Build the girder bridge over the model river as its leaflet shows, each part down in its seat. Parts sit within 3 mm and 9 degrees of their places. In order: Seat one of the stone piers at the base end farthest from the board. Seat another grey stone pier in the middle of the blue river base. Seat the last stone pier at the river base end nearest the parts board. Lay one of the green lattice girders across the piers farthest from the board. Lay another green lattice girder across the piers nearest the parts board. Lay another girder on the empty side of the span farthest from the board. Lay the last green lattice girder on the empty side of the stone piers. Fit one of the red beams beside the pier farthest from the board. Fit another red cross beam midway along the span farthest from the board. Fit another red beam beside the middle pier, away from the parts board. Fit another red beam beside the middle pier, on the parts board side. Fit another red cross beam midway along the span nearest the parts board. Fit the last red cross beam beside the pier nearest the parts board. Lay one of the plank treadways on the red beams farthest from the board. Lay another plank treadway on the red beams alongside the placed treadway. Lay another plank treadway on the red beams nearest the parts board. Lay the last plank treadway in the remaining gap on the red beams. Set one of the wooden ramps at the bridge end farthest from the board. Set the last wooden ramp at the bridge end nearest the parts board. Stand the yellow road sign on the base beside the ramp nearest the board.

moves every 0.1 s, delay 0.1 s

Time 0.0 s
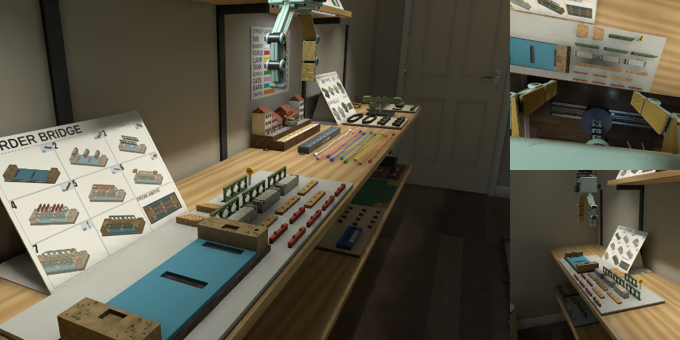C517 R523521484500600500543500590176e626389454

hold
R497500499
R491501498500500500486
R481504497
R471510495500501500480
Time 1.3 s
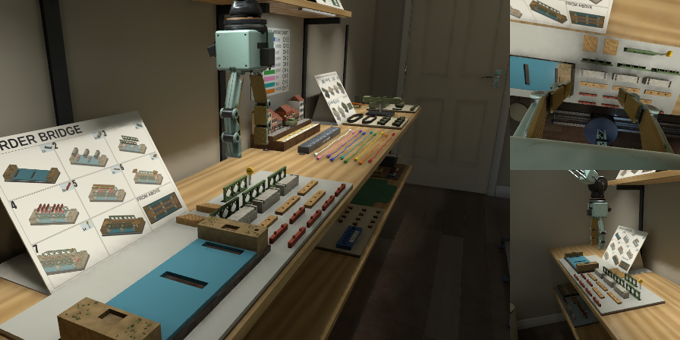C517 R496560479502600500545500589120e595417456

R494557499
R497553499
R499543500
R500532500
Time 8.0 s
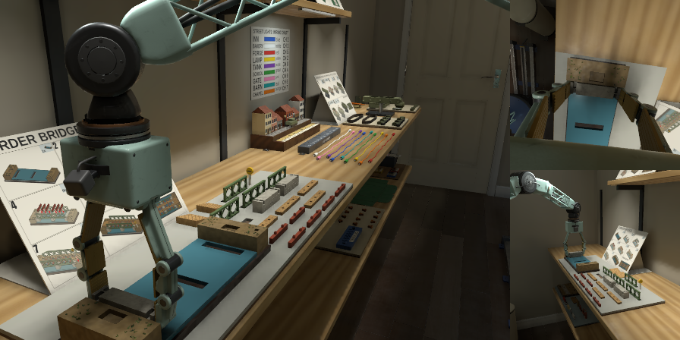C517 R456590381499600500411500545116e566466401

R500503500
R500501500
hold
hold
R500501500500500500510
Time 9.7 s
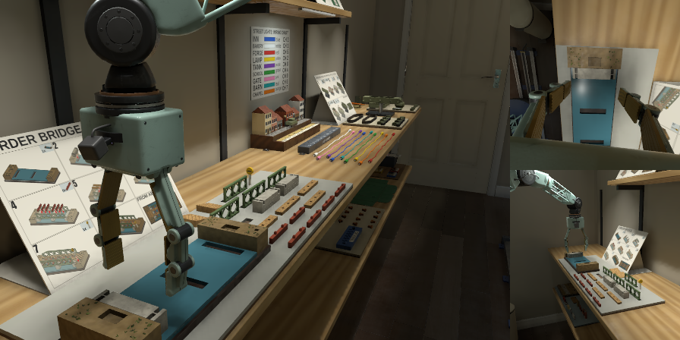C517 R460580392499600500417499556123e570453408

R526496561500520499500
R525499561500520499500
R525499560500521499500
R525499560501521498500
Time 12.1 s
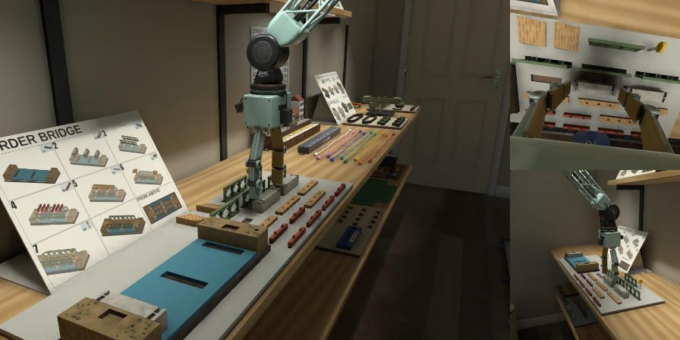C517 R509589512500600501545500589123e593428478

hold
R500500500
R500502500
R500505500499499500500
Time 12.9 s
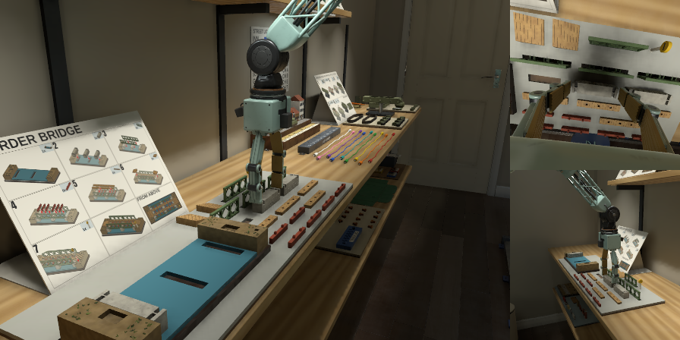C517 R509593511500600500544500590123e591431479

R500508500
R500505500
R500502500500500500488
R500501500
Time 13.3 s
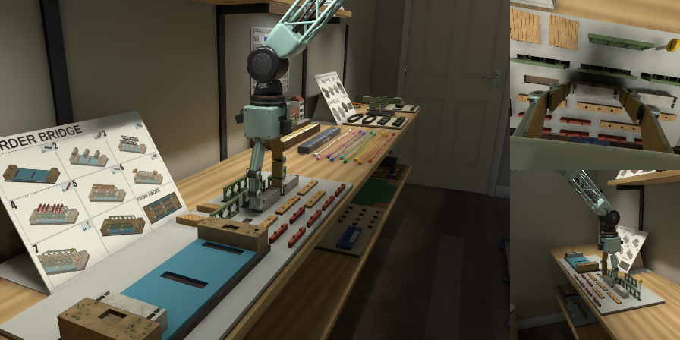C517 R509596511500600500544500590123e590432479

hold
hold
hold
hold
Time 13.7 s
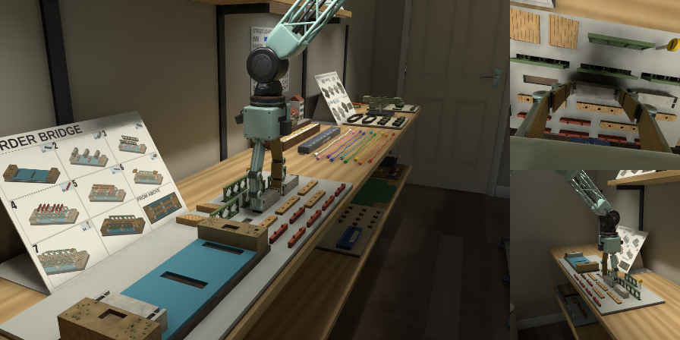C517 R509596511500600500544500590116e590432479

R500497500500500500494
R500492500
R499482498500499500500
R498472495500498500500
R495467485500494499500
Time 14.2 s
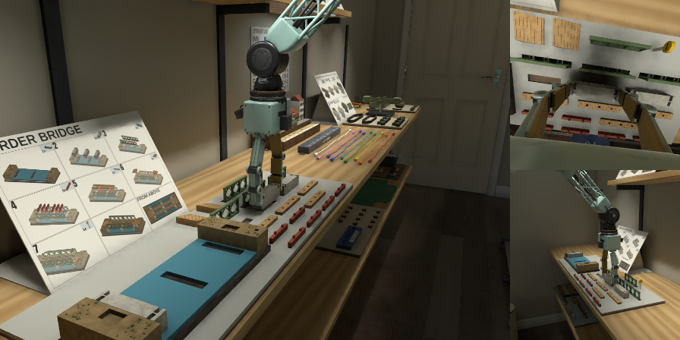C517 R508590510500600500543500590116e592428478

R489468471500487499500
R483474457500481499500
R479482447500477499500
R477489443500475500500
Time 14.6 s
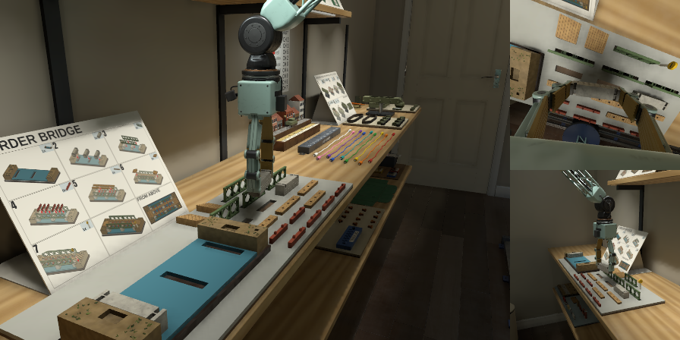C517 R503579497500600500523500597116e593423470

R476493442500475500500
R477496442499475501500
R477499442498474501500
R477499442498474501500
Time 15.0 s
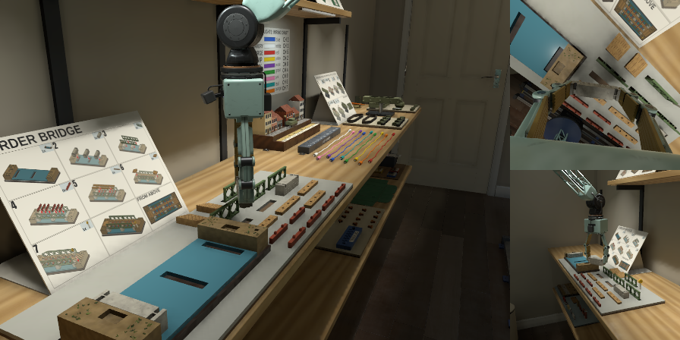C517 R492576468501600501479499598116e587425451

R477500442499475500500
R477501442499475500500
R477501442499474501500
R477501442499474501500
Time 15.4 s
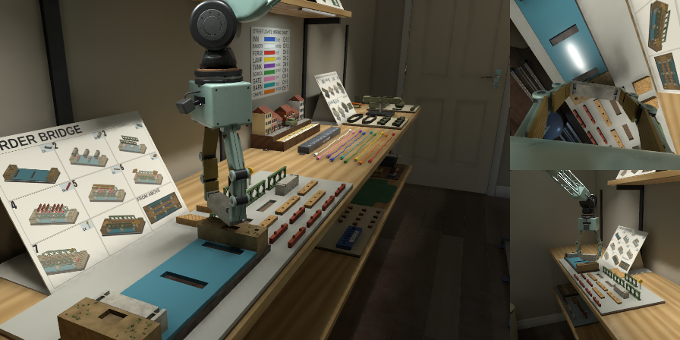C517 R483577443501600501443500582116e582430436

R477503442499475501500
R478507445499476501500
R480509449498477501500
R483512458498482501500
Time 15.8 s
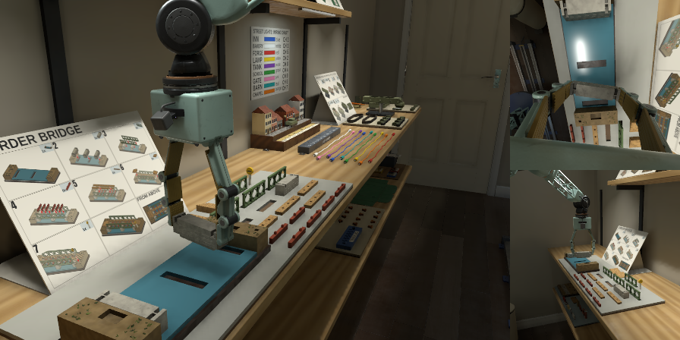C517 R475578422501600501420500560116e578436426

R488514471499488501500
R493513483499493502500
R497510493498497502500
R499506499498499501500
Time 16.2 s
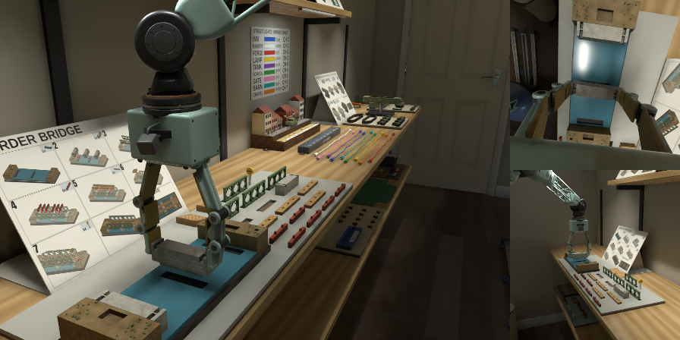C517 R470585410500600501411500545116e573444418

R500503501
R500502500500500500500
hold
hold
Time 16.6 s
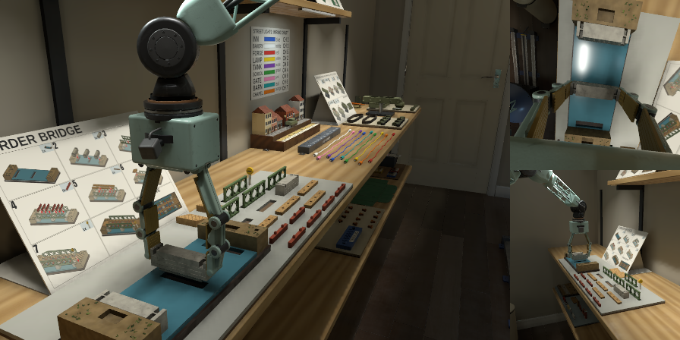C517 R470586410500600500411500545116e573445418

hold
R501501501
R501503501
R501505500
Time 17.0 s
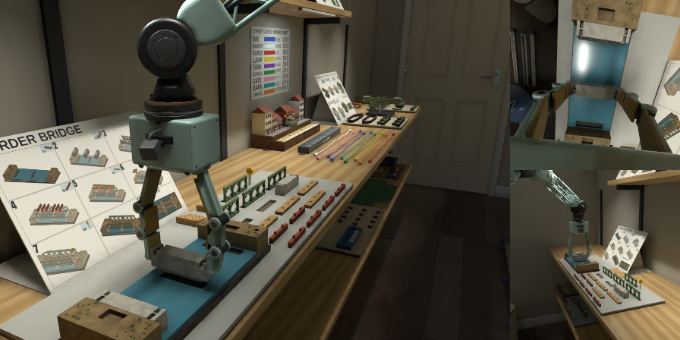C517 R470587410500600500411500545116e573445418

R500505500
R500504500
R500503500
R500504500
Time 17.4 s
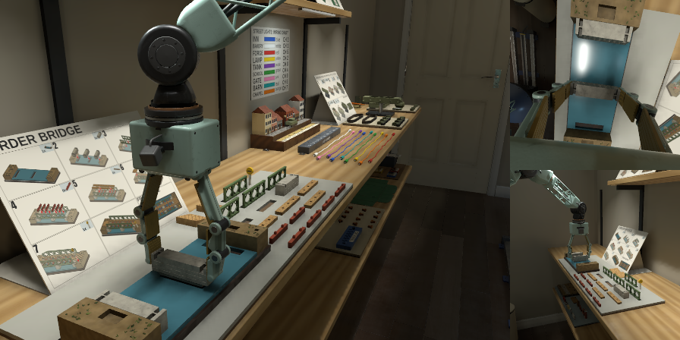C517 R470589410500600500411500545116e572446418

R500506500
R500505500
R500504500
hold
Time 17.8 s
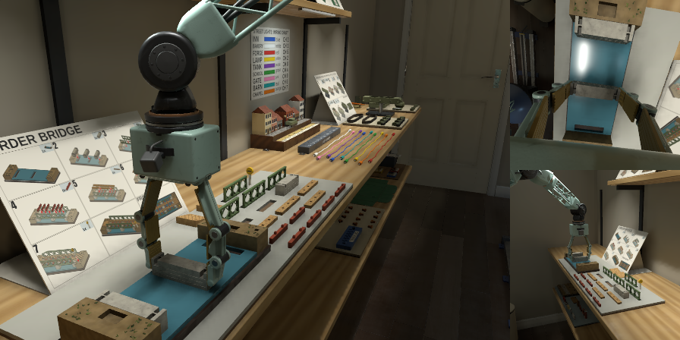C517 R470591410500600500411500545116e572447418

hold
hold
R500500500500500500510
R500500500500500500507
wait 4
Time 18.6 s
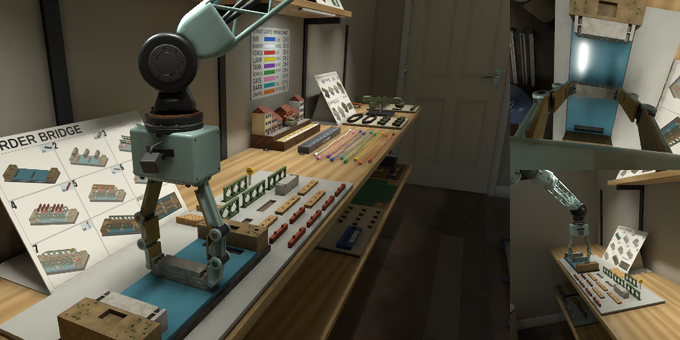C517 R470591410500600500411500545116e572447418

hold
R500495500
R501488501
R502481503
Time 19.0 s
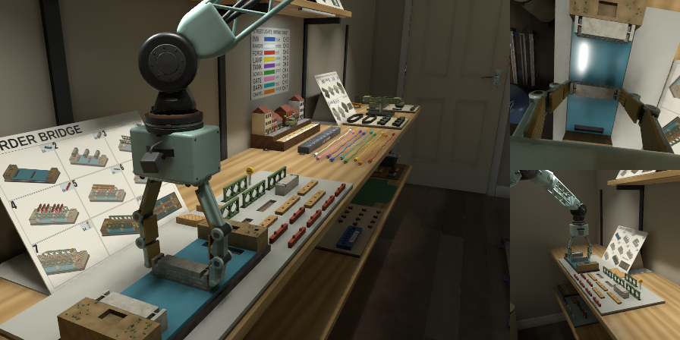C517 R470590410500600500411500545123e572447418

R503478506500502500500
R507481517500506500500
R513486530500510500503
R518492544500515500500
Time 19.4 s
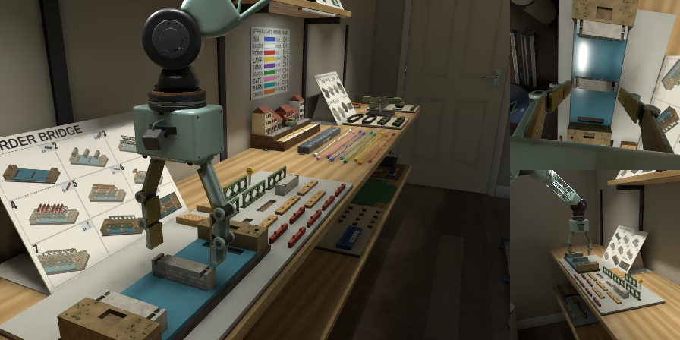C517 R472581415499600500413499550123e577438422

R522494552499518499504
R524496557500519499500
R524497557500519499500
R524498556500519499500
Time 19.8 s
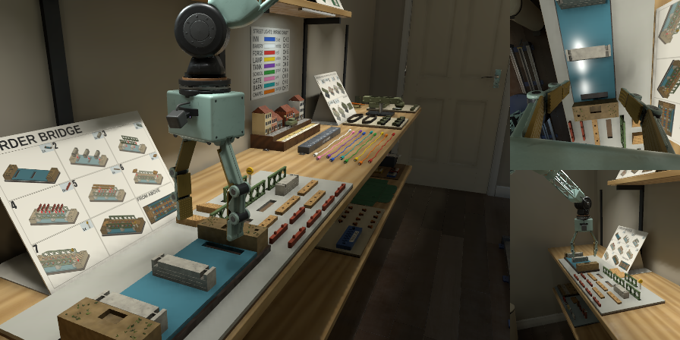C517 R482579438499600499430500571127e582429436

R524499558501519499504
R524501557501519499500
R524500556501519499500
R525500557501519499500
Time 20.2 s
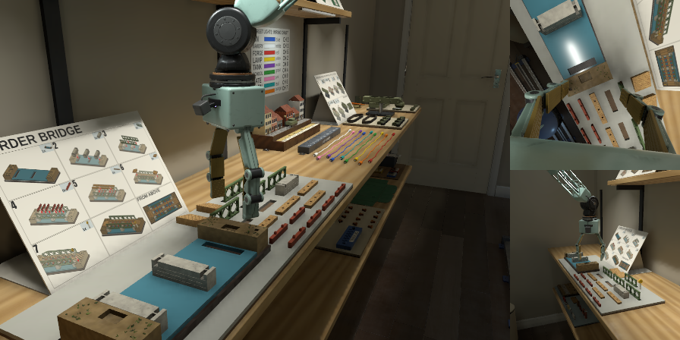C517 R492579463499600499453500588131e588424451

R524500557501519499500
R524499557501519499500
R525500557501519498500
R525500556501519499500
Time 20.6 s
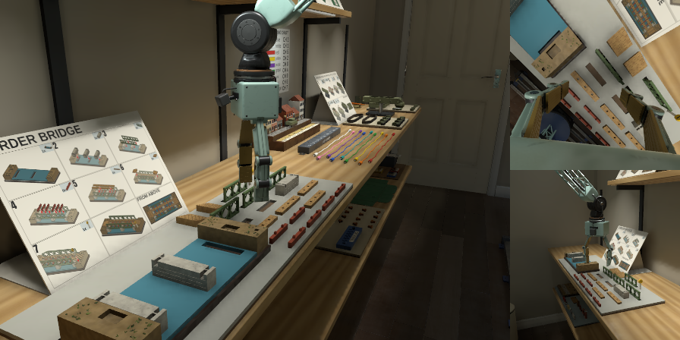C517 R502579487499600499481501598131e593421465

R524500557501519499500
R524501557502519499500
R524502557502519499500
R524504556501519499500
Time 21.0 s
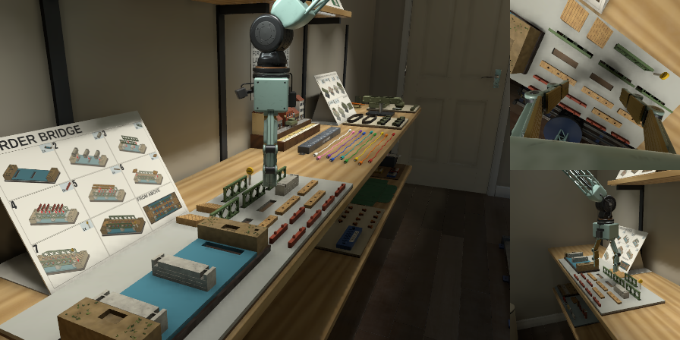C517 R511579509499600499506501600131e598421476

R524506557501519499500
R522511552501517500500
R520513545502515500500
R514514533502511500500
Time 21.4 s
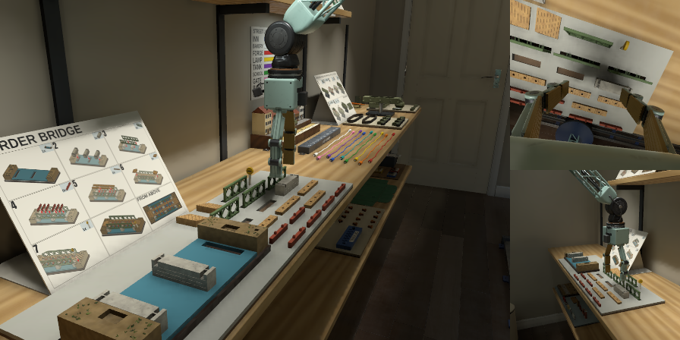C517 R523583535499600499536502593131e603424493

R508516520502507499500
R504513509
R501510503501501500500
R499505500
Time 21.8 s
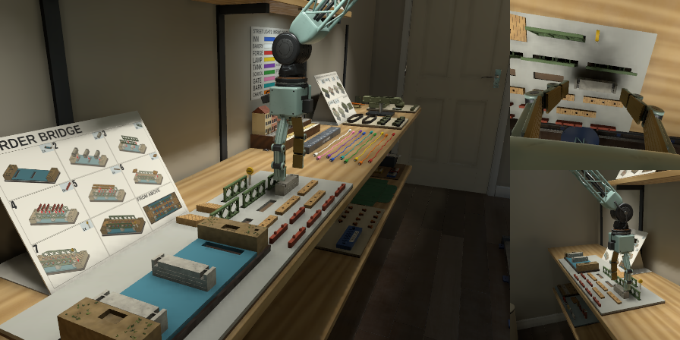C517 R526588543500600499545501589131e603427497

R499503500
hold
hold
hold
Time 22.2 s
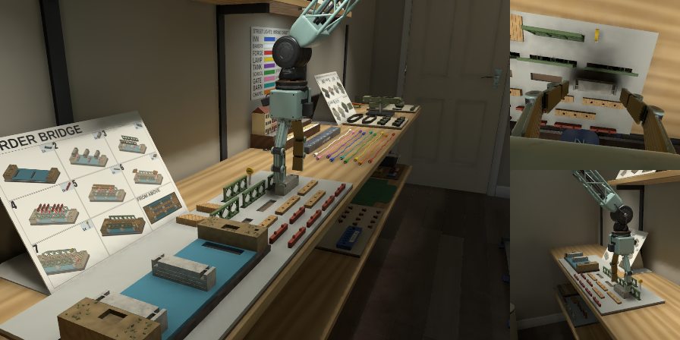C517 R526590543500600500545500589131e603428497

R500504500
R500507500501499500500
R499510500
R500510499
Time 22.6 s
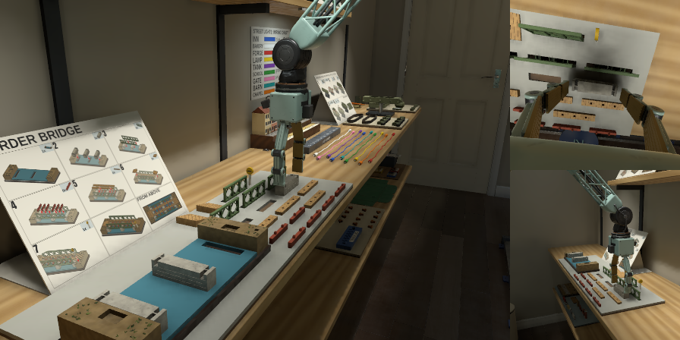C517 R526592543500600501544500590131e602428497

R500511500
R500510500
R500507500
R500504500500500500480
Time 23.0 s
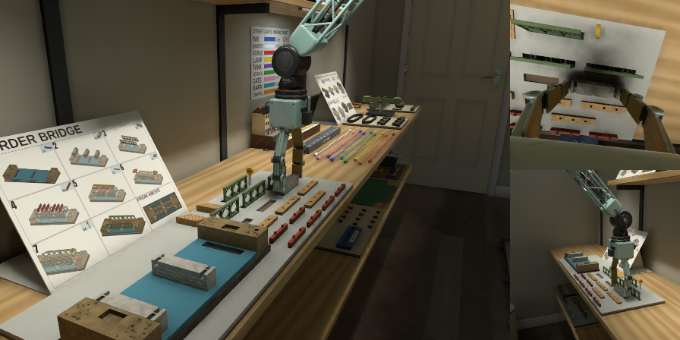C517 R526596543500600501544499590131e600431498

hold
hold
hold
hold
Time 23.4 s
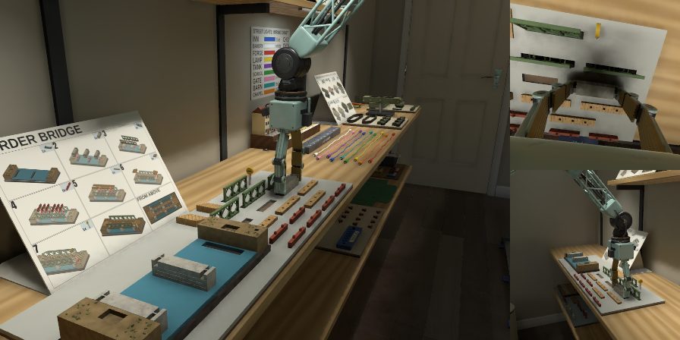C517 R526597543500600501544499590116e600432498

hold
R500499500500500500494
R500494500
R500487500
R500475498500501500500
R498465496500502500500
R495456487499505499500
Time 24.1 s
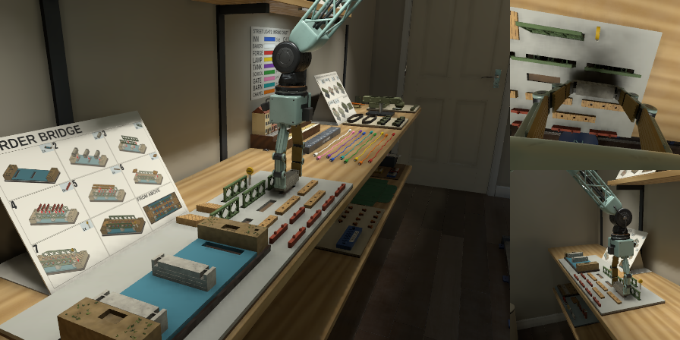C517 R526591543499600501545499590116e602428497

R491453477499510499500
R486457465500515499500
R481463456500518499500
R478472450500521500500
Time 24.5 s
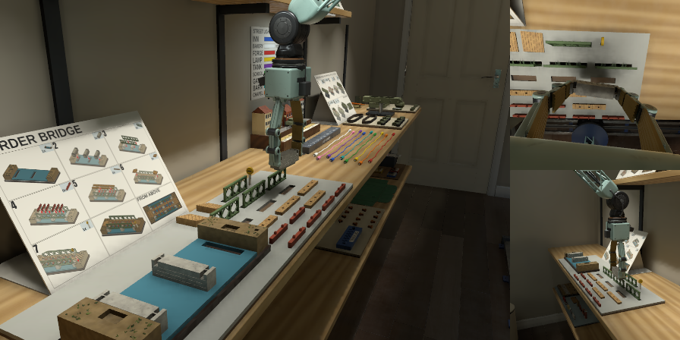C517 R522573534499600501557500582116e606418488

R478480447499523500500
R478486444498523500500
R477490443498523500500
R477494443498524500500
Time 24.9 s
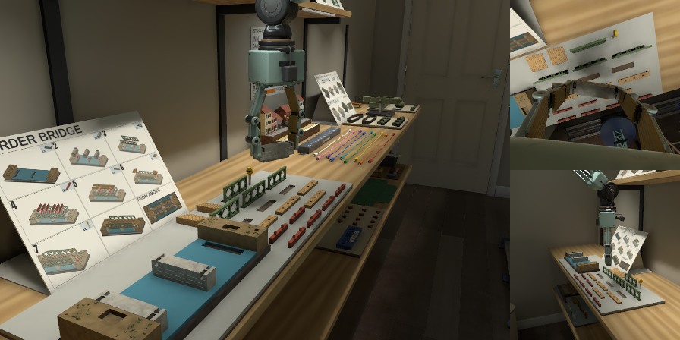C517 R512562508500600501584499555116e603412470

R476495443499524501500
R476498443499524501500
R477499443499524501500
R477501443498524501500
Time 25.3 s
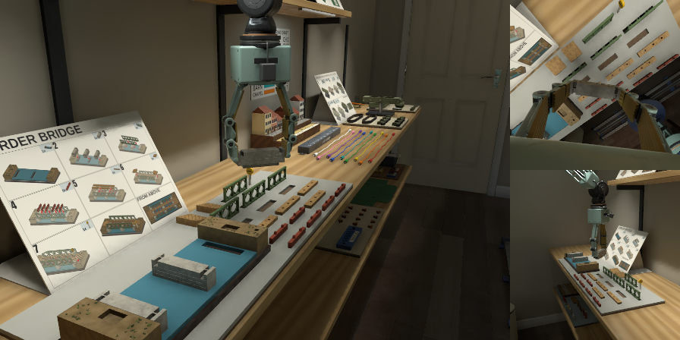C517 R502561483501600502598499521116e598414456

R477503443498524501500
R477506444499523501500
R477510445499523501500
R478517447499523501500
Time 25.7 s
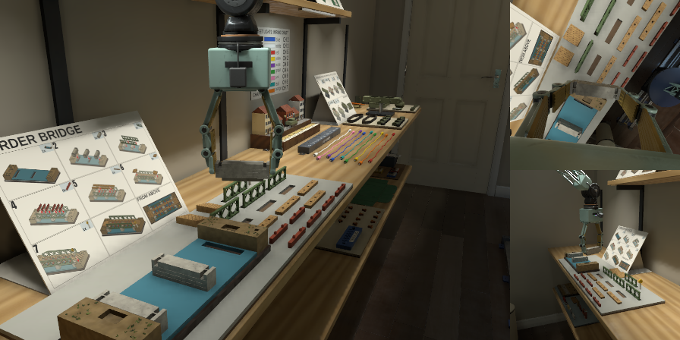C517 R493562462501600501599499489116e593417446

R480525452499521501500
R485533463499515501500
R490537475499510502500
R495534488498505502500
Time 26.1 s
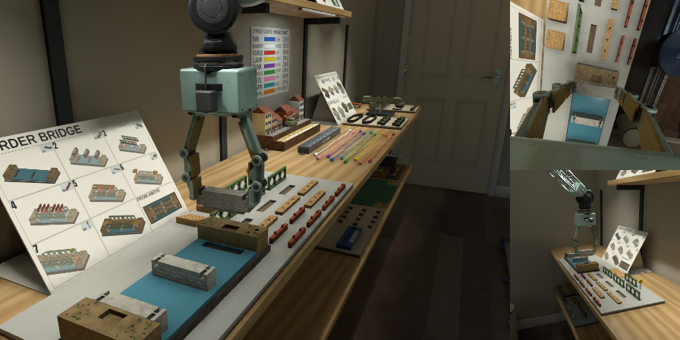C517 R485574440502600501591499458116e583428434

R498526496
R500517501499500501500
R500510502
R501504501
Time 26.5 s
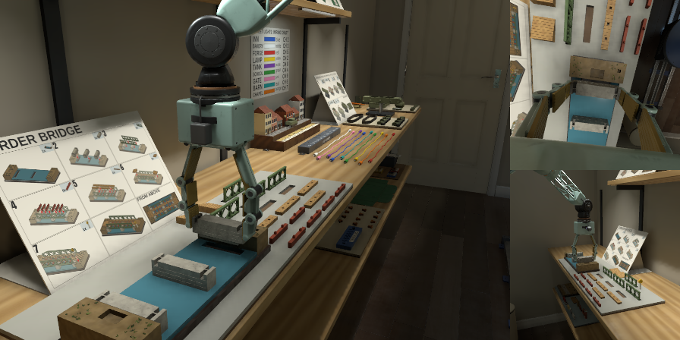C517 R484585438500600500589500455116e580432434

R500503500
R500501500
hold
hold
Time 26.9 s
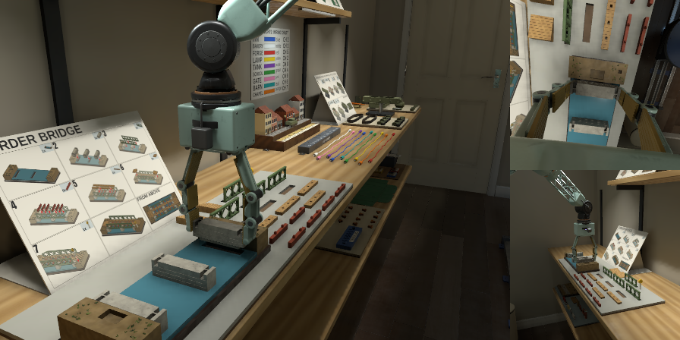C517 R484586438500600500590500455116e580433434

hold
R501502502
R502504504500500499500
R502506503
R500506501
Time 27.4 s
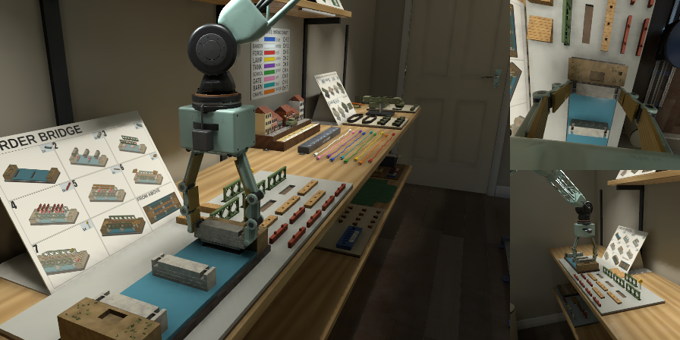C517 R484587439501600500590499455116e580433435

R500505500
R500504500501499500500
R500504500
R500505499
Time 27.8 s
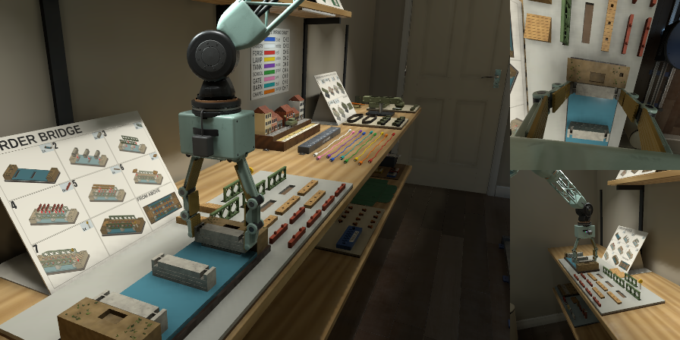C517 R484590439501600501590499456116e578435434

R500505500
R500503500
hold
hold
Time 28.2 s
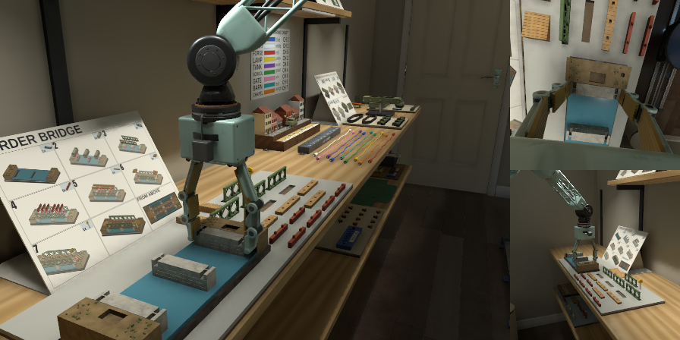C517 R484591439501600501590499456116e578436434

R501501500500500500510
R501501500500500500507
hold
R500501500
hold
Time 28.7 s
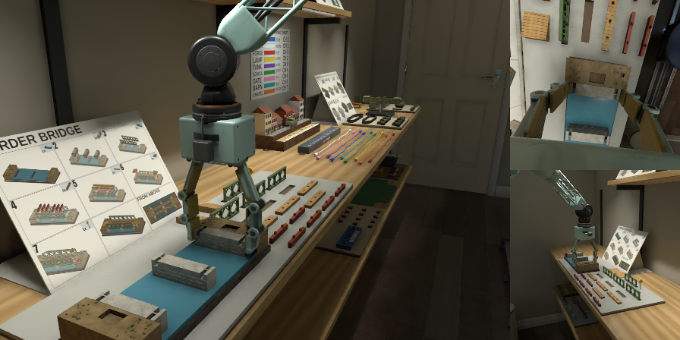C517 R485592439501600500590499456123e578436435

hold
R500497500
R500491500
R500483501
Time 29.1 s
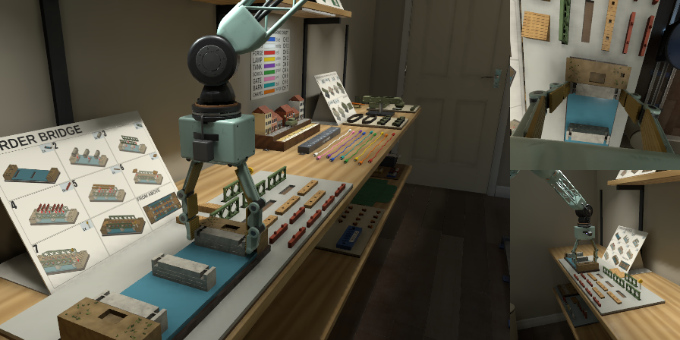C517 R484591439501600501590499456123e578436434

R500475502
R500473510
R500476523
R499482538500500500480
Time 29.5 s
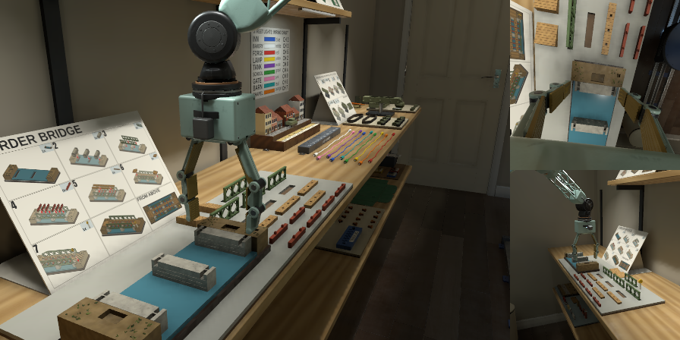C517 R484580442500600501590500456123e581431435

R498489550499501500500
R498495558499501500461
R499500561
R499505557501500500466
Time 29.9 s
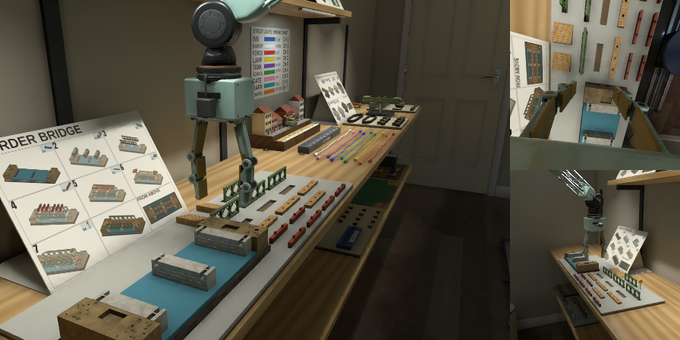C517 R484576467501600499590499455083e583431451

R499510552
R499514540501500501468
R499517526
R499515513501500501469
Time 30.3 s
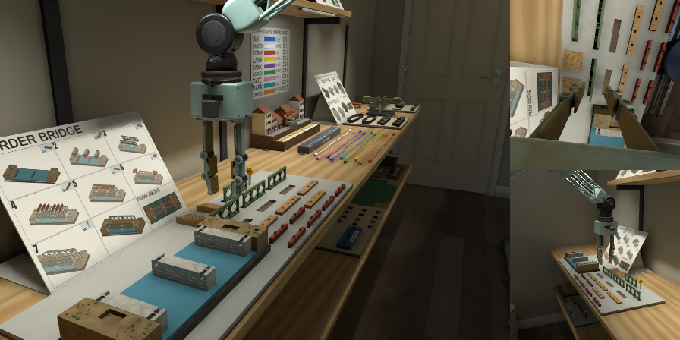C517 R483580484500600499590499456046e582435460

R499511505
R501507501
R500504500
R500503500501500500500
